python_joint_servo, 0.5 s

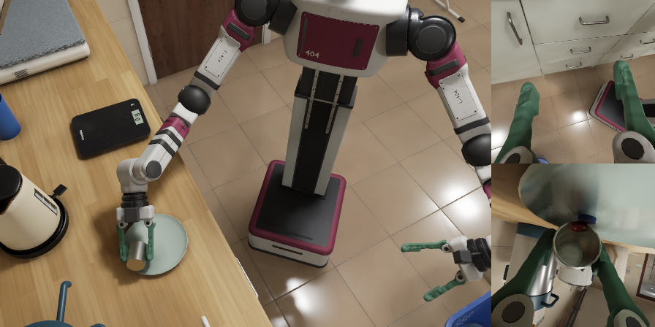R joints 33 28 56 61 -41 137, 657 -343 938, 80 31 -52, -36 93 0, 44. L joints 32 44 46 -92 87 -63, 527 307 1008, 27 -71 -66, -70 -61 37, 100. Torso joints 852. Camera 939 24 1908, -53 -16 -83, -29 96 0
right.servo_j([0.583, 0.481, 0.981, 1.066, -0.721, 2.399])
right.gripper.move(0.044)
left.servo_j([0.565, 0.759, 0.794, -1.612, 1.526, -1.091])
left.gripper.move(0.100)
torso.move(0.852)

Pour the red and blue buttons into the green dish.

right.servo_j([0.582, 0.486, 0.965, 1.153, -0.678, 2.329])
right.gripper.move(0.030)
left.servo_j([0.565, 0.760, 0.793, -1.612, 1.526, -1.093])
